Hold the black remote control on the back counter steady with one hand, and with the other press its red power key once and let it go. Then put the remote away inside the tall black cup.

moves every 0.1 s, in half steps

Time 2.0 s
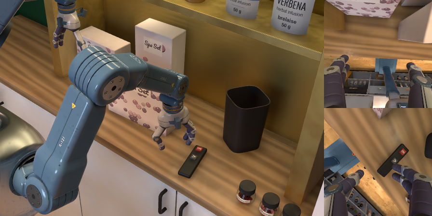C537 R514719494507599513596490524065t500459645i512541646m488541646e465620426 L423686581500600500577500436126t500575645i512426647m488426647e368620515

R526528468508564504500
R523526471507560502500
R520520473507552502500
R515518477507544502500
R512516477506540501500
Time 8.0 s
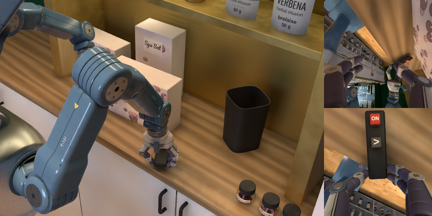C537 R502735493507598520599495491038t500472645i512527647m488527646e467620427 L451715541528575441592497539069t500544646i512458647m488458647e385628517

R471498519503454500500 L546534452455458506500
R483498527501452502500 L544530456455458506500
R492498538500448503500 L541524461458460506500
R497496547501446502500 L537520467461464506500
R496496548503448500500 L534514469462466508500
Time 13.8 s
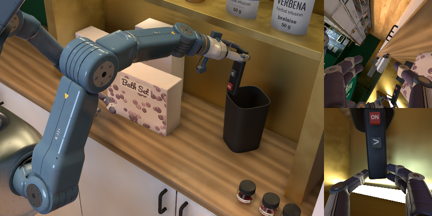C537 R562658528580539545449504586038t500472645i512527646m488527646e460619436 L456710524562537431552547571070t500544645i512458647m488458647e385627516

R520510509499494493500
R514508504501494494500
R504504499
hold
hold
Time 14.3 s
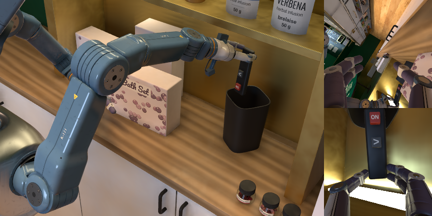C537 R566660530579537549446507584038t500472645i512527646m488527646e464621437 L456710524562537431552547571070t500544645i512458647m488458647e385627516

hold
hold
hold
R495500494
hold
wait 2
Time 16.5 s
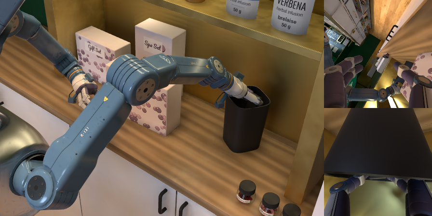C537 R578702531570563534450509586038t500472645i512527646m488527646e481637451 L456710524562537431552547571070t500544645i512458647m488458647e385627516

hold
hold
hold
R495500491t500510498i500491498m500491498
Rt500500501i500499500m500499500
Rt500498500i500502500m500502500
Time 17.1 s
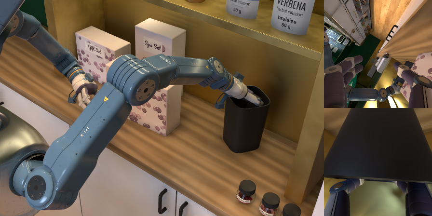C537 R578702531570563534450509586041t500470646i512528647m488527646e481637451 L456710524562537431552547571070t500544645i512458647m488458647e385627516

Rt500497499i500505500m500505500
Rt500495499i500506500m500507500
hold
Rt500497500m500503500
hold
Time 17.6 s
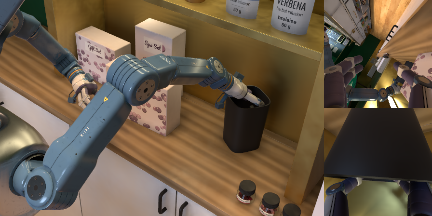C537 R578702531570563534450509586051t500465645i512533647m488534646e481637451 L456710524562537431552547571070t500544645i512458647m488458647e385627516

R490492490
R483478486i500501500
R469464479501502502500
R456458469
R444452461500500503500
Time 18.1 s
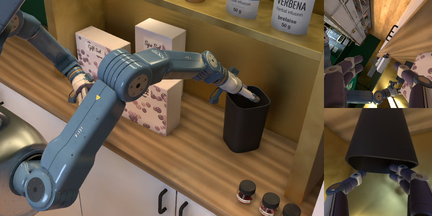C537 R571694527570563534450508587052t500465645i512534647m488534646e476631447 L456710524562537431552547571070t500544645i512458647m488458647e385627516

R433452454
R429454455497500503500
R430458457
R437466461497500503500
R444472463
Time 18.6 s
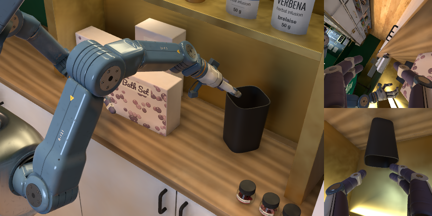C537 R554683517568565533450509586052t500465645i512534647m488534646e462620434 L456710524562537431552547571070t500544645i512458647m488458647e385627516

R452480467
R460484471498500501500
R472488479
hold
hold
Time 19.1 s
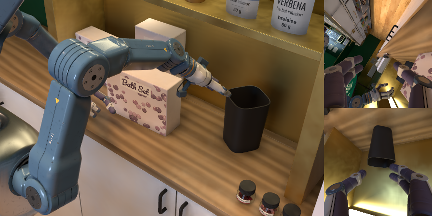C537 R546680512568565533450509586052t500465645i512534647m488534646e455616429 L456710523562537431552547571070t500544645i512458647m488458647e385627516

hold
hold
hold
R496498493
hold
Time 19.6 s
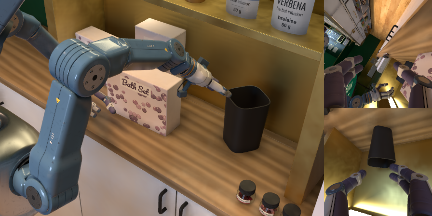C537 R547680512568566533450509586052t500465645i512534647m488534646e455616429 L456710524562537431552547571070t500544645i512458647m488458647e385627516

R498500494
R499500496
hold
hold
R498498494
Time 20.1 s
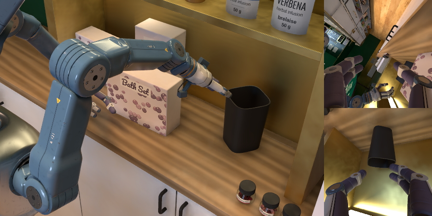C537 R547680512568566533450509586052t500465645i512534647m488534646e455616428 L456710524562537431552547571070t500544645i512458647m488458647e385627516

hold
hold
hold
hold
hold
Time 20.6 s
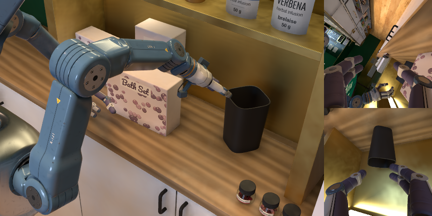C537 R547680512568566533450509586052t500465645i512534647m488534646e455616428 L456710524562537431552547571070t500544645i512458647m488458647e385627516

done
